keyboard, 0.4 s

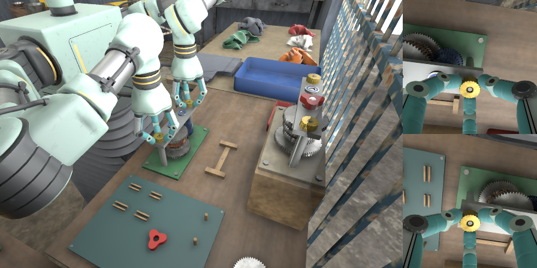R -118 365 411, 0 100 0, 69 0 73, 25, tips 0 -20 146, 18 10 147, -18 10 147. L -46 366 574, 0 100 0, -24 0 97, 26, tips 0 21 146, 18 -11 146, -18 -11 146. Base. Camera 494, -1 66 75, 100 2 0

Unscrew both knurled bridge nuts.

R> x18 thumb 0 11 -6 index -15 -9 -10 middle 15 -8 -10 L> x17 thumb 0 -7 -5 index -9 5 -5 middle 9 6 -6
